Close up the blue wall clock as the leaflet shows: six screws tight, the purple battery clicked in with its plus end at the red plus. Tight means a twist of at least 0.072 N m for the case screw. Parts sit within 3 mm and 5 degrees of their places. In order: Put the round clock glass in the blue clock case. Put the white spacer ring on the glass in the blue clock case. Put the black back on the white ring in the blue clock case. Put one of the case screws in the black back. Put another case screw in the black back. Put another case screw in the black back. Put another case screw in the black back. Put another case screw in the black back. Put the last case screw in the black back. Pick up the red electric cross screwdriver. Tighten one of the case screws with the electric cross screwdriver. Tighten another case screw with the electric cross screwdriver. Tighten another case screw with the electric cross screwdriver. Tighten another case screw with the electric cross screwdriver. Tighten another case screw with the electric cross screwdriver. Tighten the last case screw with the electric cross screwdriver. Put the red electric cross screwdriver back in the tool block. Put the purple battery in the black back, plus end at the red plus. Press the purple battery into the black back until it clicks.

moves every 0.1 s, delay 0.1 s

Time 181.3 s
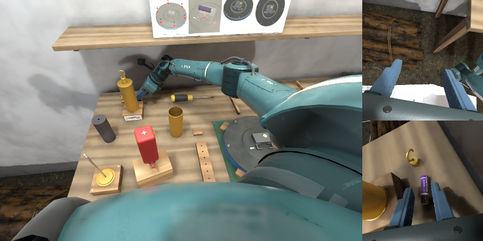C550 R448624391430571497507510599028e536565340 L369582221500587550600500499064e413538134 E465550

R494508500
R496508500
R497508500
R498505500
hold
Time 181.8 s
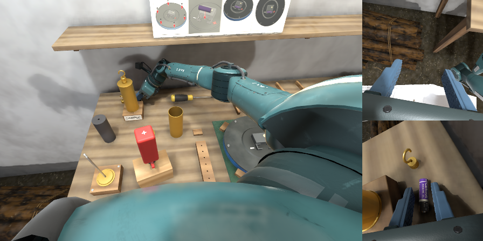C550 R446627392430571496506511599028e531567338 L369582221500587550600500499064e413538134 E465550

hold
R499503500500500499481
hold
R499502498
hold
hold
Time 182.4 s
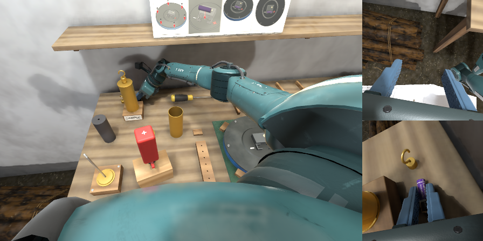C550 R446627392430572497506510599013e531567338 L369582221500587550600500499064e413538134 E465550

R500502500500500500495
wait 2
R505496499
R509490499
R511486501
R509487500
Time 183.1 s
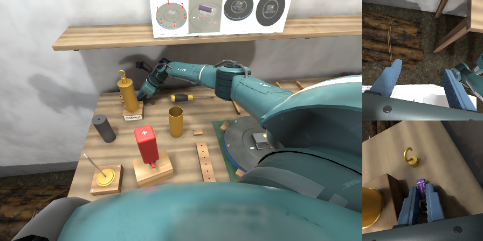C550 R449625391431572497506510599012e537565340 L369582221500587550600500499064e413538134 E465550

R506492500
hold
hold
hold
R509498501501501503500
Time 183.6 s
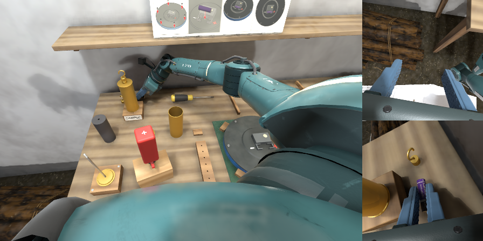C550 R451622391431572497506511599012e539564340 L369582221500587550600500499064e413538134 E465550

R521495502503502506500
R534491503504503509500
R541489501505503511500
R545490494506502509500
R543492486506501505500
